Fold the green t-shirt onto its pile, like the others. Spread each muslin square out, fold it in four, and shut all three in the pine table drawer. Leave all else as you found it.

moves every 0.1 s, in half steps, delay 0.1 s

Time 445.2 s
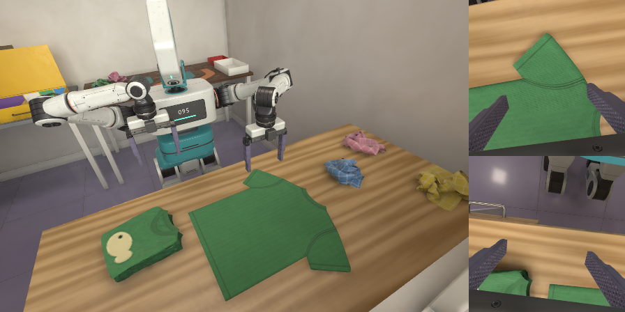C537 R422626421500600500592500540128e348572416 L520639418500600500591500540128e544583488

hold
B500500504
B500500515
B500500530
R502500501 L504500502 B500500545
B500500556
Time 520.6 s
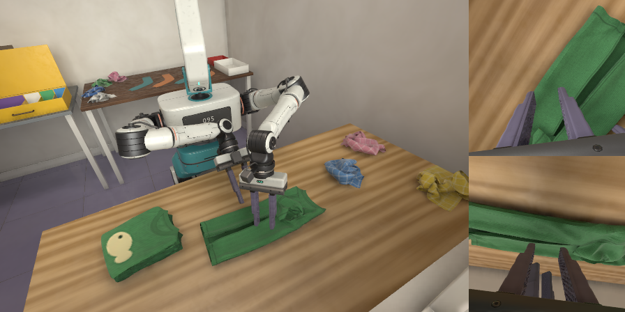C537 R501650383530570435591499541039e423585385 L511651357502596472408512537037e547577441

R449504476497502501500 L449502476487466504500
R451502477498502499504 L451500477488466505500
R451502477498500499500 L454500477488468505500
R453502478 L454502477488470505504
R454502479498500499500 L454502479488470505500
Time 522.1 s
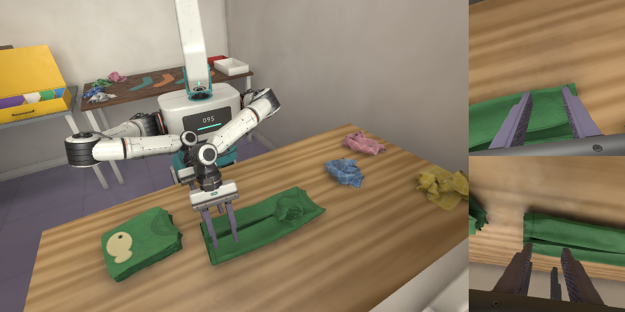C537 R473651370530567432591500541047e387589383 L484651344517588456405504470048e520582431

Le519546489
R496502498500500500503 L496500498499498502500e510540489
R486500493498500499500 L486500493496490503500e485526490
R476502490 L479500489495486502503e469506495
R476502490 L478502491493486501500e469504495
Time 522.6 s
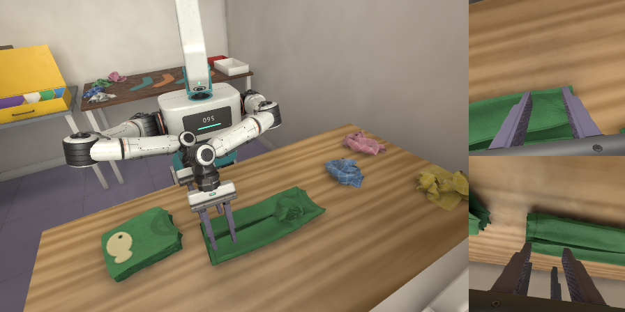C537 R471651369530566431591500540050e385589383 L482651343518588456406502466048e523593428

R484500492 L483500494495488502500e475504496
R493500496
hold
hold
hold
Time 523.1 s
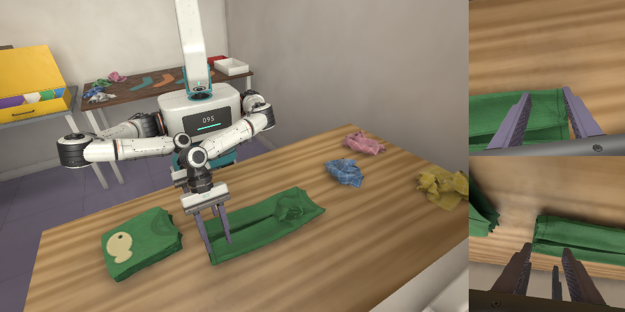C537 R468651368531566431591500541050e380590384 L479652342520587454409500459051e517593427

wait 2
R500504500 L500504500
R503508499 L500508500
R503512499 L500514500
R504516500 L502518501
R504522500 L502522501
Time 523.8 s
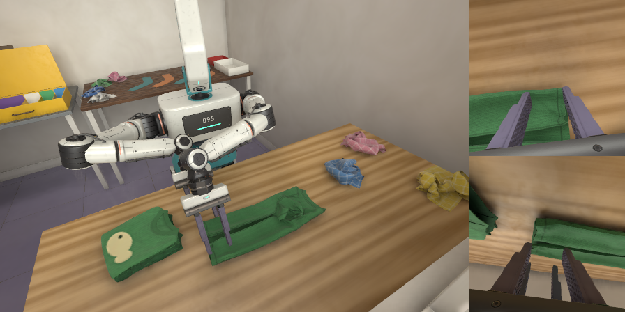C537 R468653368530566431591500541050e381591384 L479654342520587454408500460051e518594427

R504526500 L504526502
R504526500 L502526501
R506524501 L502526501
R506522501 L502524501
R504520500 L502520501
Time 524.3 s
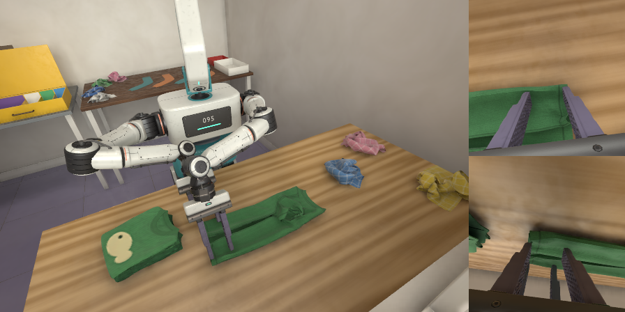C537 R470660368530566431591500540050e384594382 L479661342520587454408500460051e519597426

R503514499 L500514500500500500497
R502510501 L499510502
hold
R500506500500500500500 L500504500500500500490
hold
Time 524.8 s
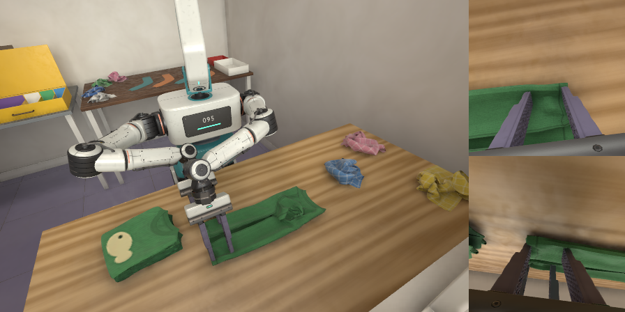C537 R470662368531565431591500540050e386596381 L479663343520586454409500460041e519598426

L500504500500500500509
hold
hold
hold
hold
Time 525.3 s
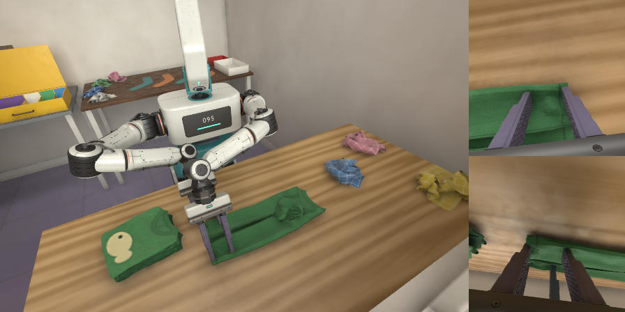C537 R470662368531565430592500540050e386596381 L480663343520586454409500460050e520598426

R500504500502500501495 L500504500503500499496
R502504501
R502504501502500501490 L502504501500500500490
R504504502
R504504502502500501490 L504504502502500501496
R502504501500500500496
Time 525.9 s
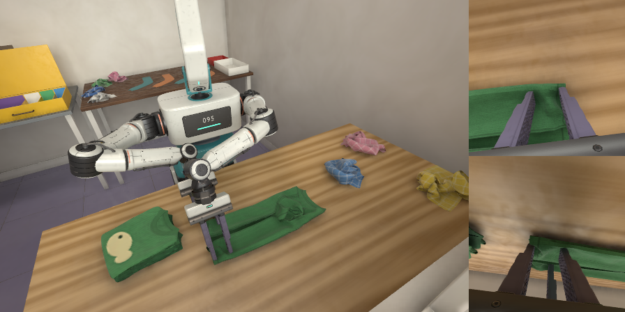C537 R471662368531565431592500540040e387596381 L480663343520586454409500460040e520598426

R502504501500500500494 L504504502500500500495
hold
R502506501502500501495 L504504500501500498496
L504504500503500499500
R502504501502500501495 L504504500502500501494
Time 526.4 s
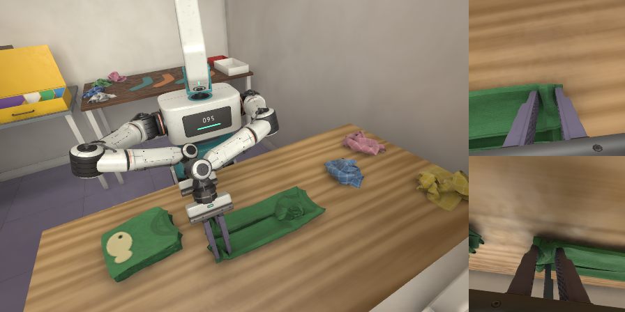C537 R471662368531565430592500540027e387596381 L480663343520586454408500460028e521598426

hold
R502504501502498501495 L504504502500500500496
hold
R502504501502500501495 L504504502501500498494
hold
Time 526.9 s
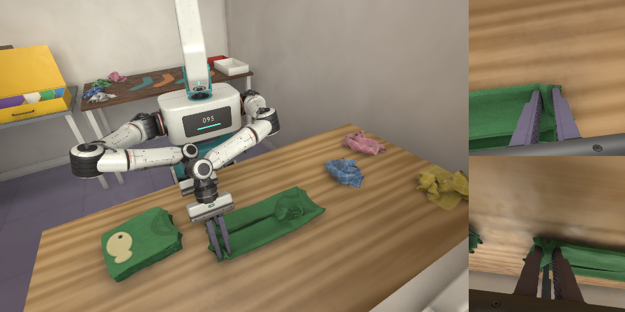C537 R472662368531565431591500541017e388596381 L481663343520586454408500460019e522598426

R502504501502500501493 L502504501502500501493
R504504502500500500493 L504504500502500501493
R505504503 L506504501
hold
hold
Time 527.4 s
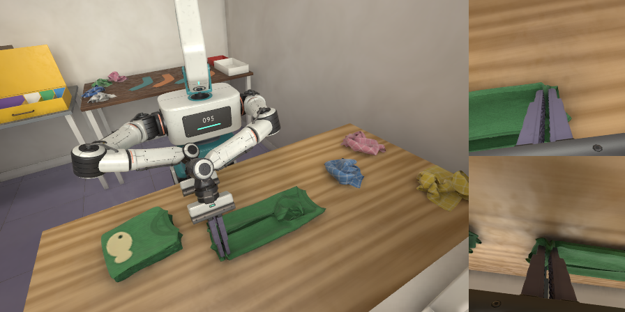C537 R472662368531565430592500540007e389596380 L482663343520587454408500460007e522598426

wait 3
R501500503501500503500 L504498502
R504494504 L505492503499500502500
R507486504501500503500 L508486502
R509480505 L510480503499498502500
R511476505499500502500 L509476505498500504500
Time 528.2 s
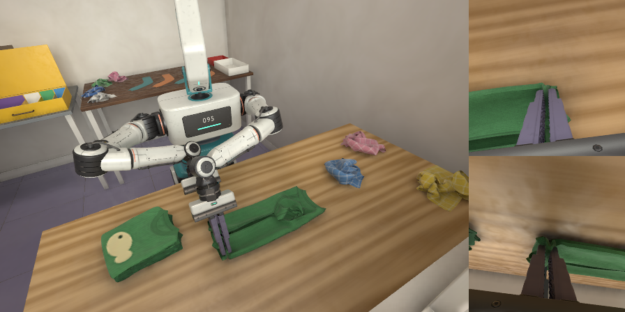C537 R473661369530566430592501540007e391595380 L483661344519586454408499460007e524597427

R513472505498500504500 L512474506498500504500
R517470506498500504500 L517470506498500504500
R519468507498500504500 L519468507500500504500
R522466509497500505500 L524466510499500506500
R525464513 L528466512497500505500
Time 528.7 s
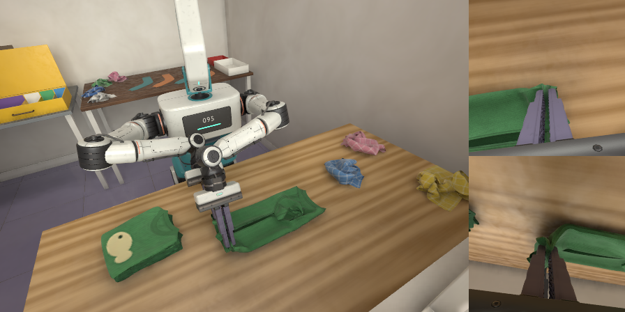C537 R477653371528565430592504540007e396590381 L486654346516586452408495460007e531593429

R529464513498500504500 L529464513497500505500
R531466514497500505500e541466512 L530464515497500505500
R535466515497500505500e545468514 L537466516497498505500
R538466517497500505500 L538468517499498506500
R540470518497500505500 L540470518499500506500
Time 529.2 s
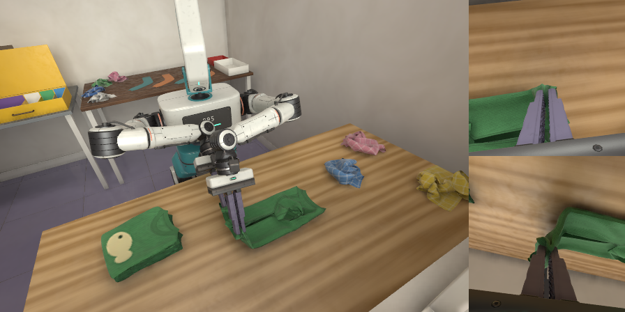C537 R485644374525565428591509540007e407582384 L495644349512586450409489460007e542589434

R542472519497498505500 L543472517497500505500
R544474520498498504500 L543474517497500505500
R543478517498500504500 L542478519500500504500
R543484517497500505500 L544482520500500504500
R542486519 L542486519497500505500
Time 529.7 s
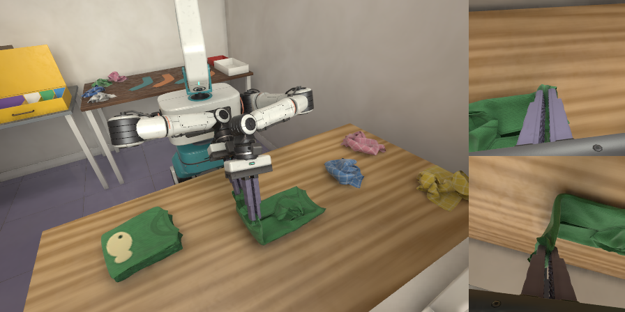C537 R497636379522565427590514540007e421578388 L506637354507585448410484460007e555587442

R540488518498500504500 L540488518497500505500
R537492516498500504500 L538492517498500504500
R535496515498500504500 L535496515498500504500e530498529
R531496514 L531498514500500504500
R528498512499498502500 L528498512500500504500
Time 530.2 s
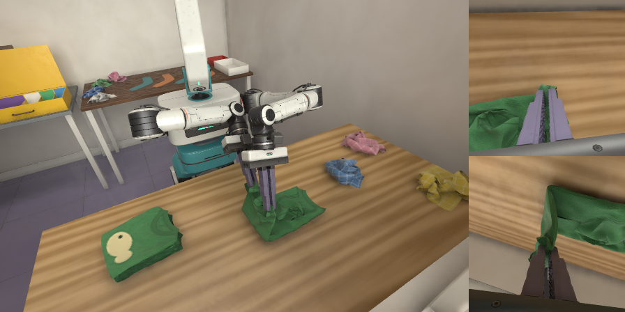C537 R508634384519565426590519539007e433576394 L517634359503584446410479461007e565587450

R524500510498498504500 L524498510
R520500510 L521500508499500502500
R514500507 L517500506
hold
R502500501 L502500501
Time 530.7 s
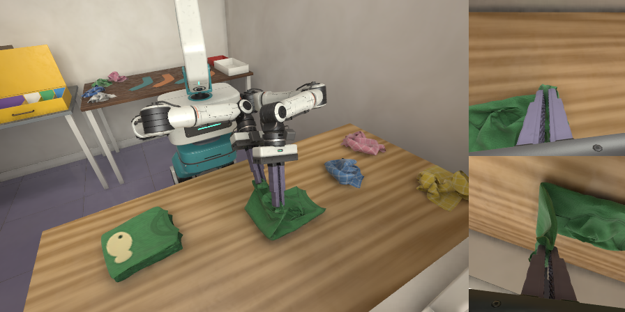C537 R514633387518564426589521540007e439576397 L523633362501584446411476461007e570588455

hold
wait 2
L498500499
R498500499 B500500501
R496500498499502502500 L496500498 B500500503
R496500498 L496500498 B500500506
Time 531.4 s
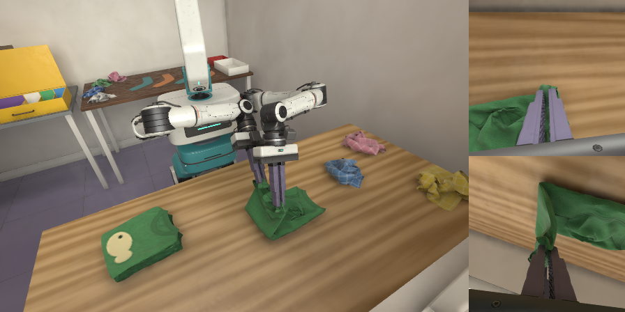C537 R514633387518564426589521540007e439576397 L523633362501584446411476461007e571588455

R496500498 L495500497499502502500 B500500508
R494500495500502500500 L492500494 B500500510
R490500493500504500500 L488500492500502500500 B500500512
R486500493500504500500 L482500491500504500500 B500500514
R482500491500504500500 L479500489500506500500 B500500516
